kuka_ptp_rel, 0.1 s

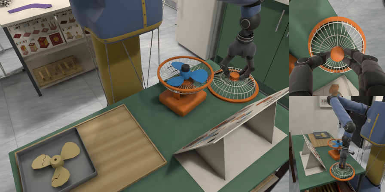R joints 105 -8 -112 95 -65 12 140, 622 276 75, 0 1 -100, 59 80 1, 37, tips 0 -30 177, 15 29 179, -15 29 178. Torso joints 687. Camera 1140 -468 755, -64 32 -70, 50 87 -5

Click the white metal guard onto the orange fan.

GRIP(17.7)
SET_thumb({thumb_x 0.0, thumb_y 10.1, thumb_z -4.9})
SET_index({index_x 0.0, index_y -7.9, index_z -4.0})
SET_middle({middle_x 0.0, middle_y -8.0, middle_z -2.8})
